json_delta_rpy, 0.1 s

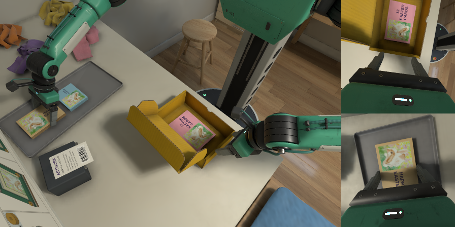R 850 -336 19, 42 5 -90, 11 -99 0, 99. L 478 225 98, 1 -42 -91, -100 1 -2, 80. Base. Camera 842 288 710, -42 -37 -83, -71 70 5

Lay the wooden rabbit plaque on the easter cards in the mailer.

{"right": {"position": {"x": -0.4, "y": 0.0, "z": 4.4}, "grip": 0.81}}
